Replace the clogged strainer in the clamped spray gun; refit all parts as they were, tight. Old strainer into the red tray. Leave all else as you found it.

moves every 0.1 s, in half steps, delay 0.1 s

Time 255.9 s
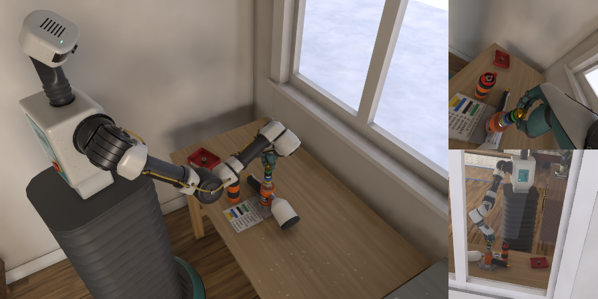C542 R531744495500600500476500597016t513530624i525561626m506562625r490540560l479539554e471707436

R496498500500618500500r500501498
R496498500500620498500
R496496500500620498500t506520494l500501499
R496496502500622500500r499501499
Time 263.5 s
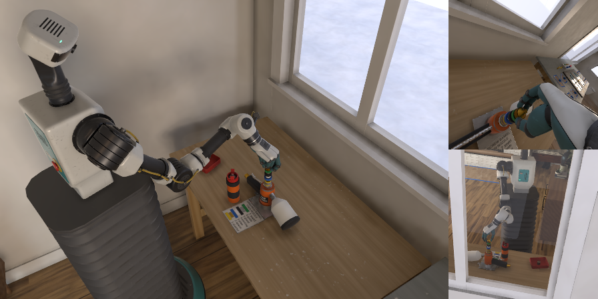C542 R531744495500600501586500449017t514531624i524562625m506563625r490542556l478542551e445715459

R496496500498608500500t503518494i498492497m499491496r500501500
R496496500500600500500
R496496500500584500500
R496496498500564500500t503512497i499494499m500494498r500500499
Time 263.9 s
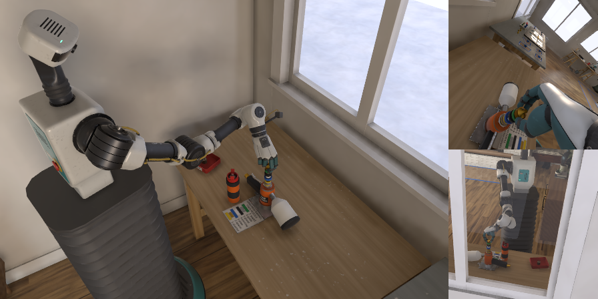C542 R531744496500600500530500405017t515531624i524562625m506563625r490543556l478542551e456699471

R496496498500538500500
R496496498500518500500
Ri498494498
hold
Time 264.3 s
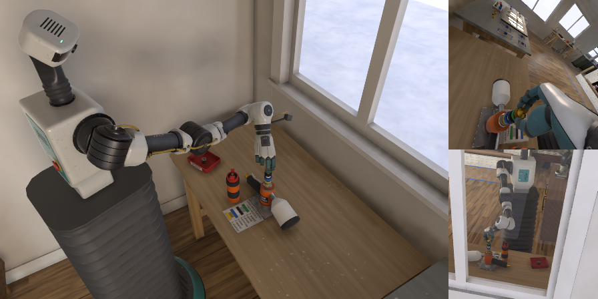C542 R531744495500600500507500400017t515530624i524562625m506563625r490543556l478542551e463687475

hold
R496496500500496500500t501507498i500497499m500497499
R496496500500492500500t499500500i501500500m500500501
R496496500500476500500t500498500i500502500m500502500
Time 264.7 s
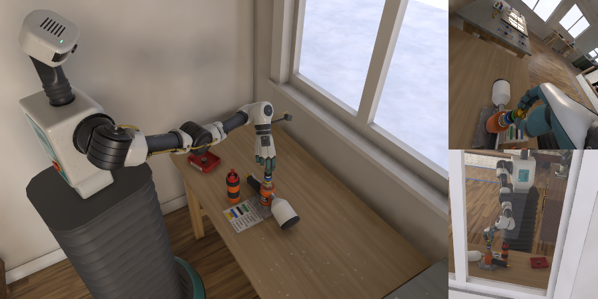C542 R531744495500600500508500400018t515530624i524563625m506563625r490543556l478542551e463687475

R496496500500458500500t500496500i500504500m500504500
R496498500500432500500t500492500i500509500m500509500r500499502l500499501
R496496500500414500500m500507500r500497503l501498505
R496496500500398498500t500496500r500498506l500499503
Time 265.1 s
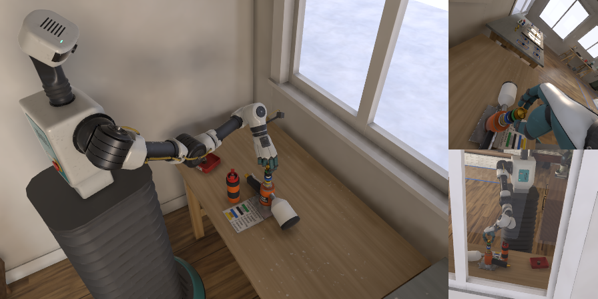C542 R531744496500600500542500409032t515523624i524570625m506570625r490542557l478542552e457697471

R498496500500388498500m501501500r500499504l501498505
R498498498500382500500l501499504
R498496498500382500500r500500502l501499504
R498496500500382498500r500500502l500500502
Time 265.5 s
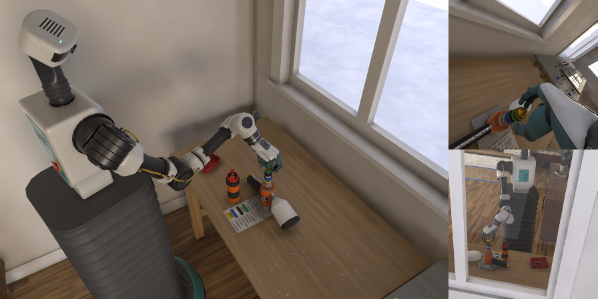C542 R531744495499600500593501463036t515521624i524573625m506572625r490540562l479539558e445714460

R498496500500378498500r500500502
R498496500500378498500r500500502l500500501
R498494500500378500500r500500502
R496496502500380500500r500500502
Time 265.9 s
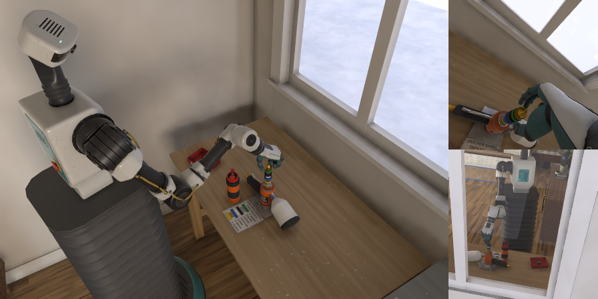C542 R531744495500600500590500543037t515521624i524573625m507572625r490540564l478539559e445721445

R496496502500380500500
R498496500500380502500
R498496500500380502500
R498494500502380502500
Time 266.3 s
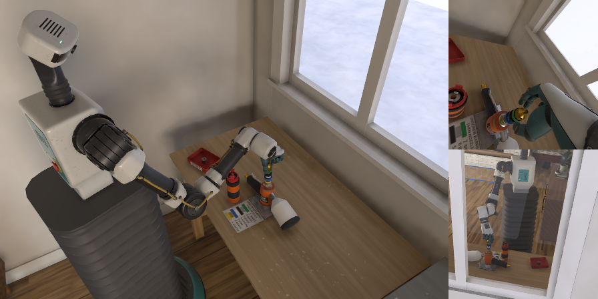C542 R530744495501600499529501596037t515521624i524573625m507572625r490540566l478539560e458717432

R498496500502384502500
R498494500500394502500
R498494500500408502500
R496494500500422502500
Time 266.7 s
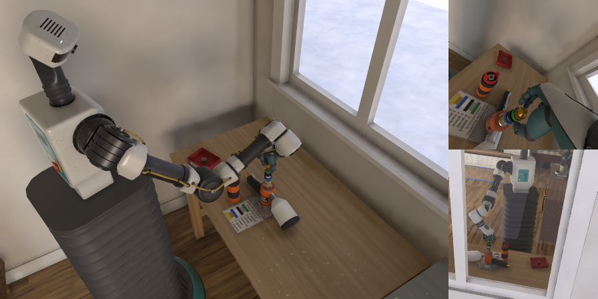C542 R531745495501600500455500589037t515521624i524573625m507572625r490540566l478539560e473704438

R496494500500430500500
R496494500500442500500
R496494500500458500500
R494494500500478500500
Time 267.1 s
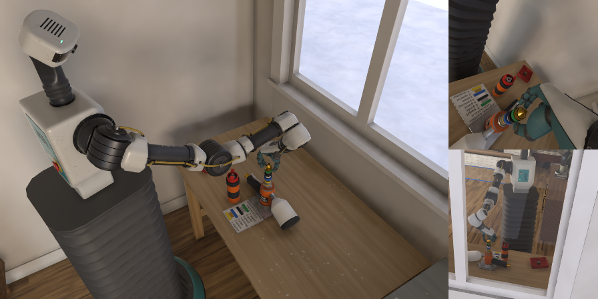C542 R531744495500600500421500561037t515521624i524573625m507572625r490540566l478539560e480689452

hold
hold
R496496498
hold
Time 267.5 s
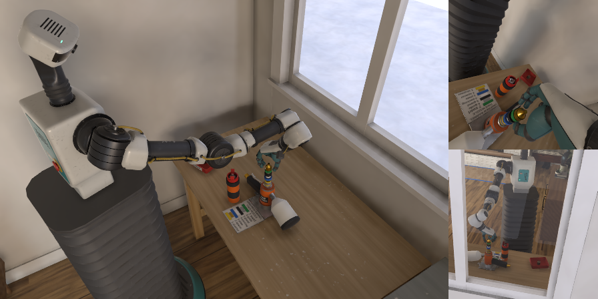C542 R531744495500600500417500556037t515521624i524573625m507572625r490540566l478539560e481683455

hold
Rt500502500i499498500m500498500
R496496500498504498500t500512500i499488500m500488500
hold
R494496500500504500500t500505500i500495500m500499500
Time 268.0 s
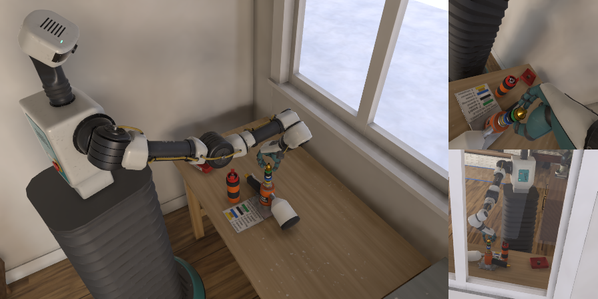C542 R531744496500600500418500557029t515524624i524569626m507568625r490540566l478539560e481684455

R494496500500504500500t501506498i500499499m500498498r500500499l500500499
R496496498500508500500t501516495i499495498m499494497r500500497l501500497
R496496500500522500500t502516495i499494498m499493497
R496496500500540500500i499494498r500500497l501501497
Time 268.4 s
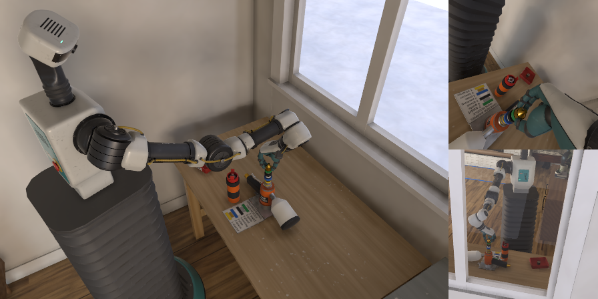C542 R531744495500600500420501560019t515530624i524563625m506564625r490540565l479539559e480686454

R494496500500560500500t502516496i499492498m500492498r500500497
R494494500502574500500r500500497l500500498
R496496500502586500500t502517495m500491497r500500497l500500498
R496496500500598500500t503520493i499492497m500490496l500500498
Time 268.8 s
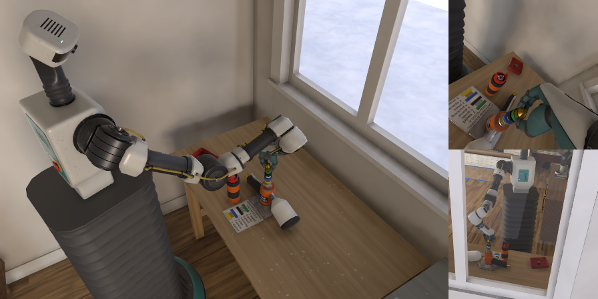C542 R531744495500600499447501585018t515530624i524562625m506563625r490540561l479540555e475700442

R496496500500606500500t503522492i498491497m499489495r500501497l500501498
R496496502500612498500t503523492i498490497l500501498
R496496502500610498500m499488495l500501498
R496496502500612498500r499501499
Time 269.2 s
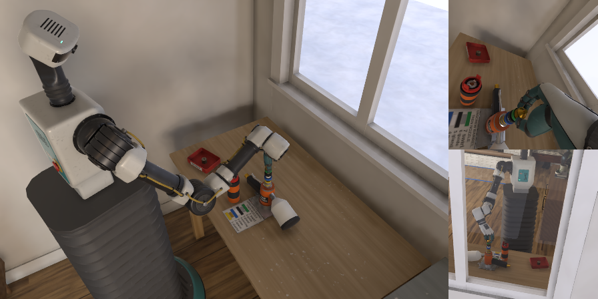C542 R531744495500600499514501599017t514531624i523562625m506563625r490541558l478541553e464714431

R498496502500610498500l500501499
R498496500500610498500
R498496500498610500500t504522492r500502499
R498496500498612500500
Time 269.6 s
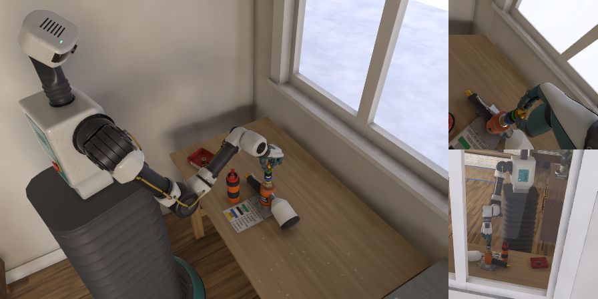C542 R531744495500600501578500563017t514531624i523562625m506563625r490542557l478542551e449721438

R498496500498610500500
R498496500498610498500
R498496500496604500500
R498496500496590500500
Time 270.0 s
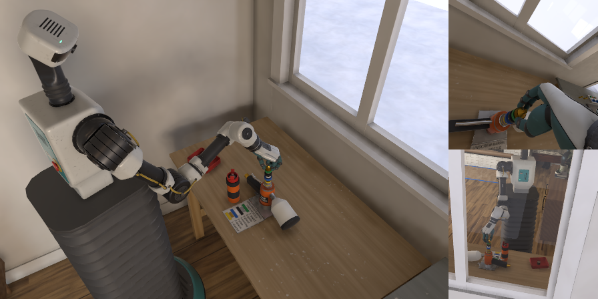C542 R531744495500600501600500492017t515531624i523562625m506563625r490543556l478542551e443719453

R498496500498574500500
R496496500500558498500
R496496498500550500500
R496496498500546500500
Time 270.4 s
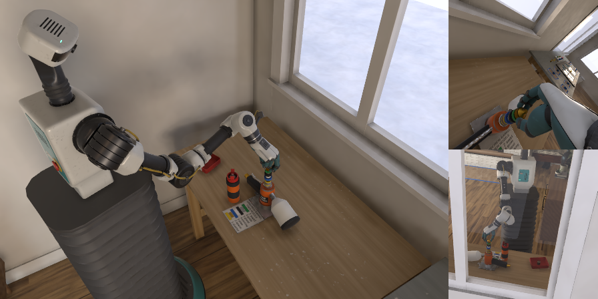C542 R531744496500600500582500442016t512531624i524562625m506563625r490543556l478542551e447712462

R496496498500546500500t508522492i498490496
R496496498500546500500
R496496498500542502500
R496494498500530502500
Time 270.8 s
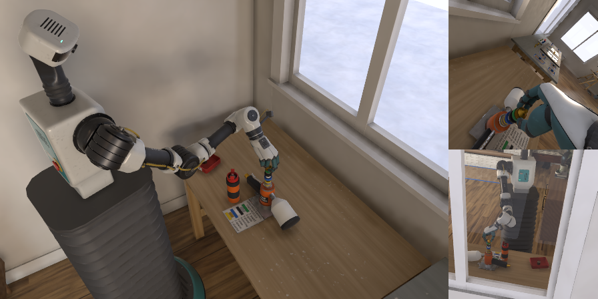C542 R531745496501600500560500420015t511532624i525561625m506563625r490543556l478542551e451706467

R494494498500520500500t511522492
R494494496500516500500
R494494496500516500500t513522492i497490497
R496496500500496500500
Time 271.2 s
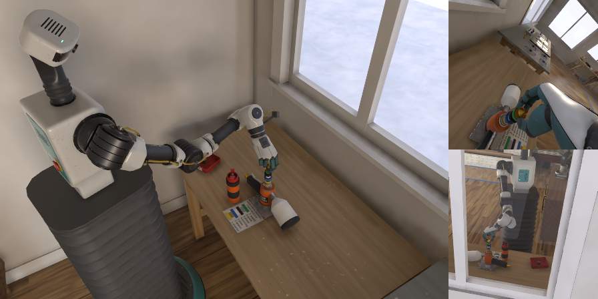C542 R531745496501600500546500411015t510532623i525561625m506563625r490543556l478542551e454702469

hold
hold
hold
hold
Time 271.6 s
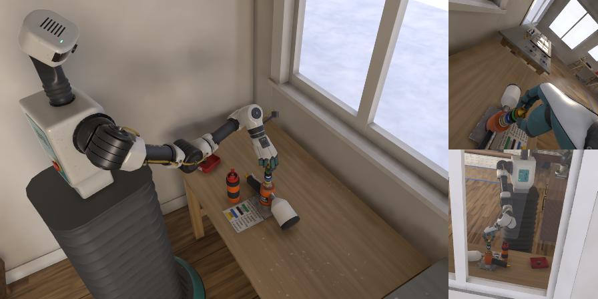C542 R531744496501600500548499412015t512532624i525562625m506563625r490543556l478542551e454702469

R496496498500498500500t507513496i498493498m500493497
R496496498500496500500t501502500i500499500m500499500
R496496498500494500500t500498500i500502500m500502500
R496494500500494500500t500497500i500504500m500504500
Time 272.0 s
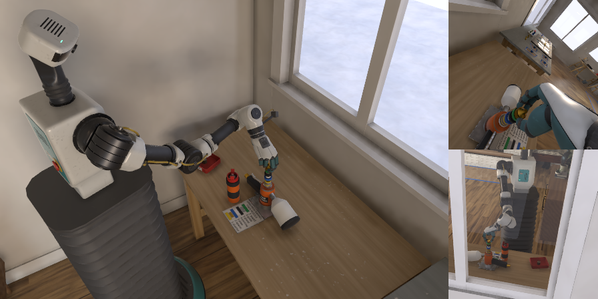C542 R531744496501600500550499413017t512530624i525562625m505563625r490543556l478542551e454702469

R496484500t501493500i500508500m500508500r500499501l500499501
R498472502t502491500i499510500r500500503l500500503
R498458502t502494500i499506500r500498506l500499504
R496448500500496500500i499502500m501502500r500499503l501497504
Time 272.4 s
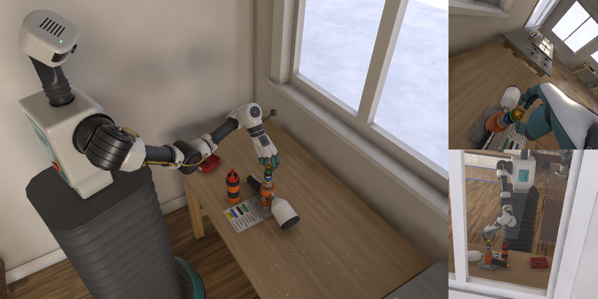C542 R531741495501600500551499414034t513522624i525572625m506571625r490543558l478542553e453703469

R486446489500474500500t501500500r500498504l501498505
R477448475500448500500r500498504
R465456465500432500500
R454466456498424500500r500500502l500500501
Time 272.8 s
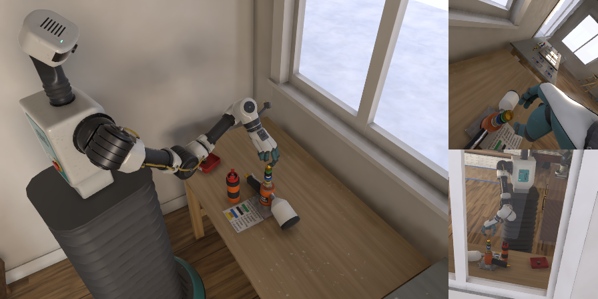C542 R528731493501600500570500428036t514521624i524572625m506572625r490540564l479539558e450707466

R446478454498422500500
R436490455498416500500r500501501
R423498461500406500500
R415512481498400500500r500500501l501500501
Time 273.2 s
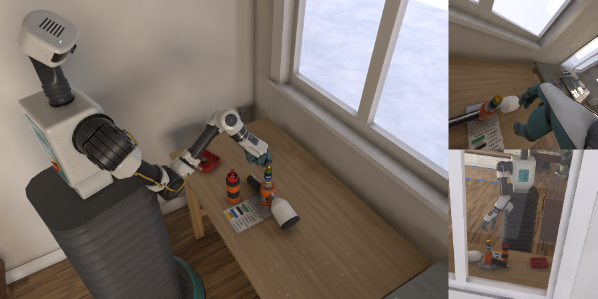C542 R517728484500600500597500476036t514521624i524572625m506572625r490540565l478539559e437720455

R414524503498398498500
R423536531498398500500
R436544552500398500500
R453548568500398500500
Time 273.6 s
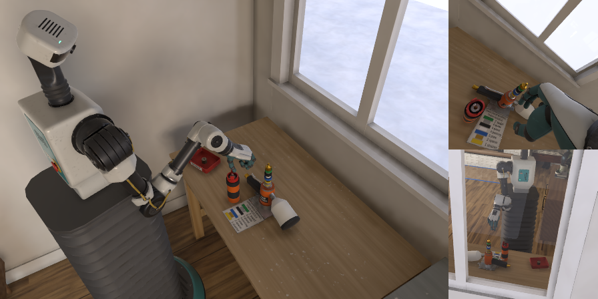C542 R501734485501600499590499544036t514521624i524572625m506572625r490540566l479539560e421727443

R467550577500396500500
R477554577498396502500
R483558575500398502500
R490560556500414502500
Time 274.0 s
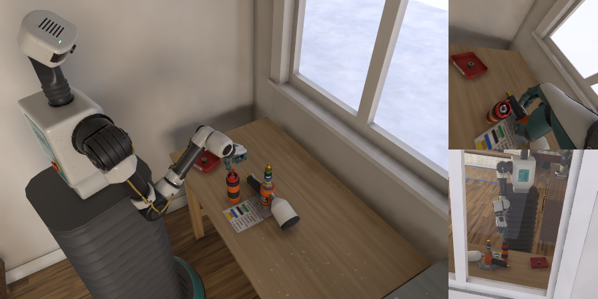C542 R495745500501600499539500592036t514521624i524572625m506572625r490540566l479539560e424728439

R497560534500436500500
R499546516500464500500
R500522506502486500500
hold
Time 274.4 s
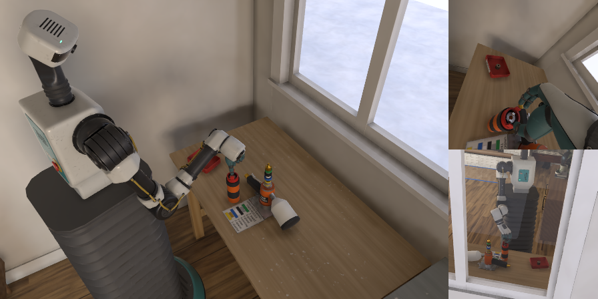C542 R494756506501600500502500600036t514521624i524572625m506572625r490540566l479539560e432726439

R498498498500500500500
R498498500
hold
hold
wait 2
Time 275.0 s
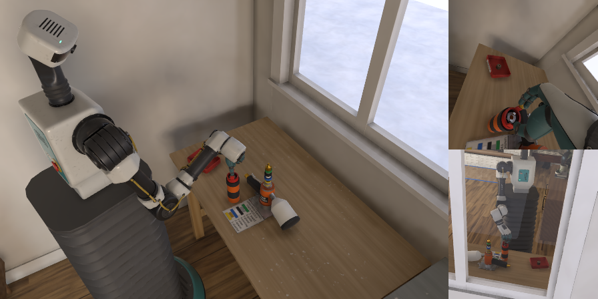C542 R494756506501600500501500600036t514521624i524572625m506572625r490540566l479539560e433726439

hold
R500498502
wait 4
Rt500495501i499507501m500503500r500500502
Rt500484502i499518502m499513502r500497515l501497507
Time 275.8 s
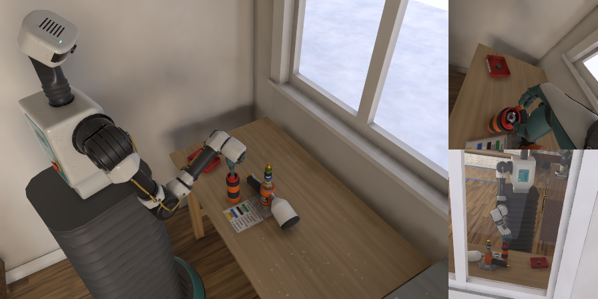C542 R494756506501600500501500600036t514521624i524573626m506572625r490540566l479539560e433726439

Rt500474500i498526500m498524501r498516544l500503530
Rt501473498i497523498m498528500r496550552l496530546
Ri498515497m498520498r498565534l491558535
Rr500543510l493558510
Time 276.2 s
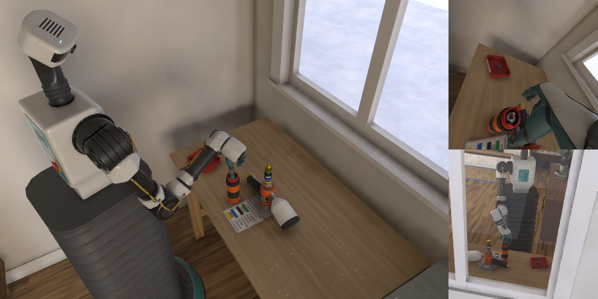C542 R494756506501600500501500600094t515492624i521602626m505600627r487571620l475554603e433726439

Rr501519498l497534494
Rm500501500r500509499l500514494
R496502500t500512501i500492501m500492500r500494499l501494503
R494518498t500515501i500488501m500488500r500489500l501494503
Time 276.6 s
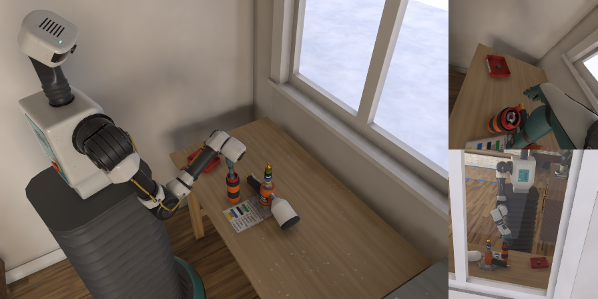C542 R494756506501600500501500600096t515489623i521604625m504606625r488604622l471603603e433726439

R494538498t500509501i500490500m500488500l501493503
R496550498t500505500i500494498m500495500r500496500l500499501
R498552500500500500500i500499499m500496500r500498500l500497501
R498548500t500504500m500499500
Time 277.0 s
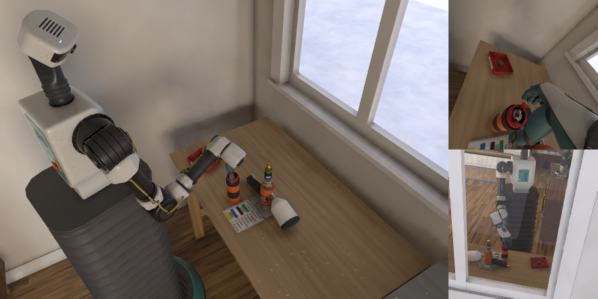C542 R494764506501600500501500600075t515502625i521591625m504593625r488592622l472595607e432727437

R498538500t499500500i500499500m500499500
R498520500500500500500i500499500m500499500
Rt500499500
Rm500499500
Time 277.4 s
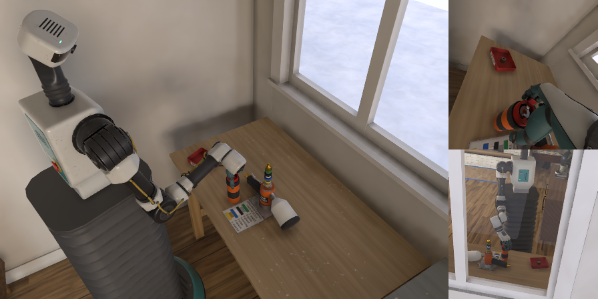C542 R494771506500600500501500600072t515503625i521590625m504591625r488591622l473589609e431727437

hold
Rt500501500i500497500m500498500r500498500l499500500
Rt500511500i500487500m500488500r500489500l500490500
Rm500488500r500489500
Rt500510500i500488500m500488500r500489500l500493499
Rt500499500i500501500m500488500r500488500l499492499
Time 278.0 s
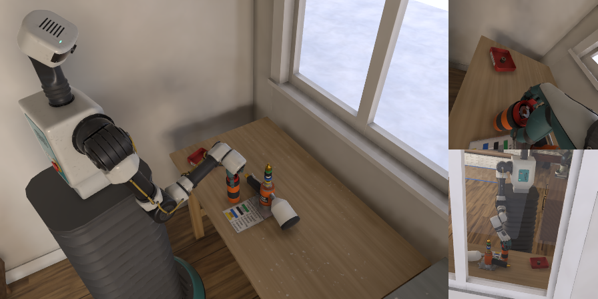C542 R494771506500600500501500600055t515511625i521580625m504581625r488582622l473579610e431727436

Rt501509499i500495499m500499499r500495500l500499500
Rt502527495i500488498m500498498l500501500
Rt503541489i499481496m501494497
Ri499479496m501490498
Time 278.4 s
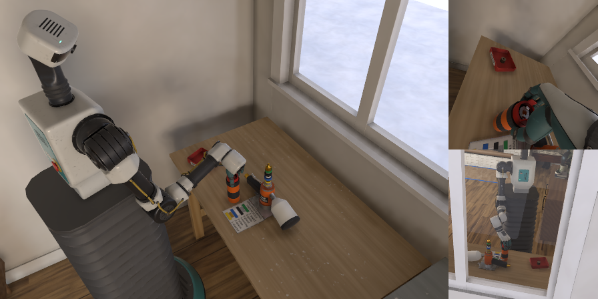C542 R494771506500600500501500600051t515513624i521579625m504579625r488574622l473576609e431727436

R496494502t503538489i499475495m501485497r500497500l500497500
R498490502i499474495
R498482502
R498470500t503539488
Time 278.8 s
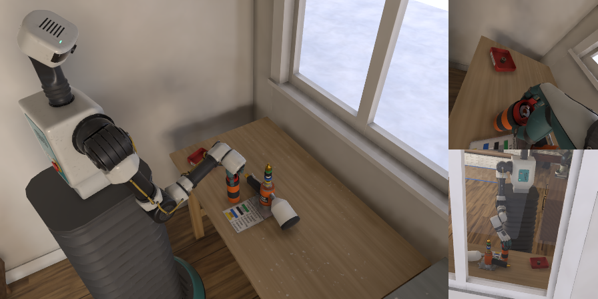C542 R494771506500600500501500600049t515515624i521579625m504579625r488573622l472575609e431727437

R500444500500496500500
R504412500500492500500
R512384498500488500500r500494498
R518376495500488500500
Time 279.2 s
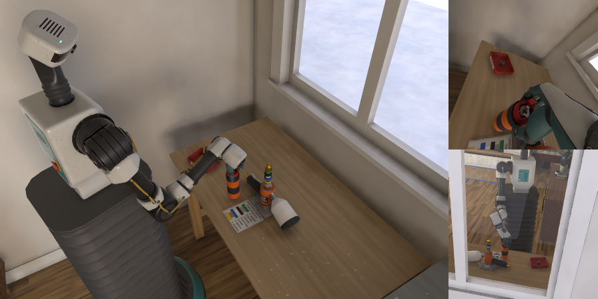C542 R494761506500600500499500600049t515515624i521579626m504579626r488572622l472574609e433727437

R526376491500486500500r500496499
R534378489500486500500
R543382488500486500500r500499500
R547384488500486500500
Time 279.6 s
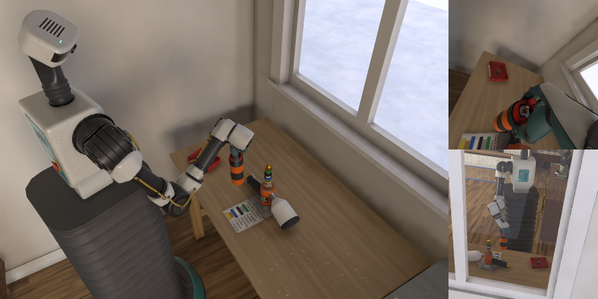C542 R499738504501600500490500599049t515515624i521579626m504579626r487570621l472574609e446722439

R553388486500488500500
R557392482498488500500
R565394481500486500500
R571400479500486500500
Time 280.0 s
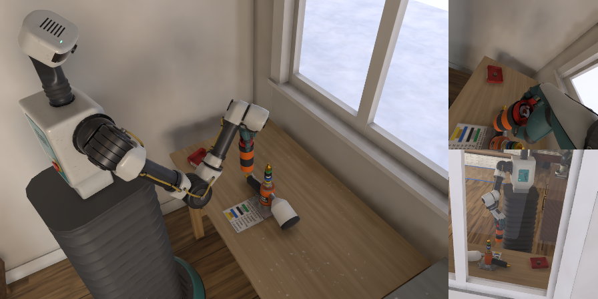C542 R510716501501600500481500598049t515515624i521579626m504579626r487570621l472574609e464711439

R575422479500488500500
R573446479500490500500
R555484484500492500500
R532518489500494500500
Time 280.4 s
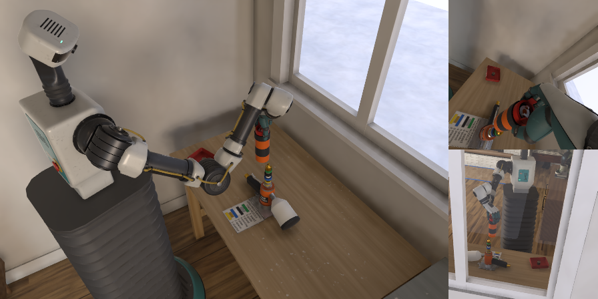C542 R525701497500600500472500596049t515515624i521579626m504579626r487570621l472574609e479696440

R512530494500496500500
R502516498
R496502500
R494496500500500498500
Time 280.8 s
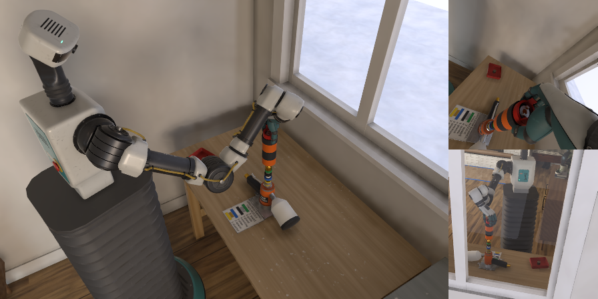C542 R530705495500600500469500595049t515515624i521579626m504579626r487570621l472574609e481694439

hold
R498494500
hold
R498502500500498500500
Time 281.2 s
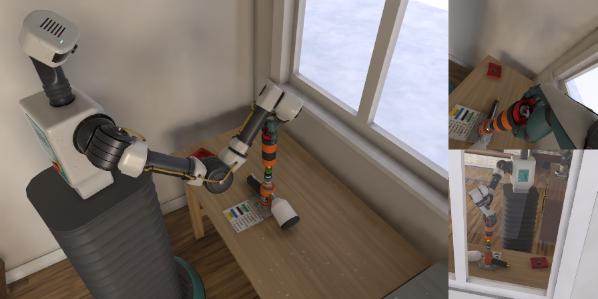C542 R530705495500600500469500595049t515515624i521579626m504579626r487570621l472574609e480695439

R498524498500492502500
R500550498500488504500
R500568498500484504500
R498576500502482502500t502539488r501499500
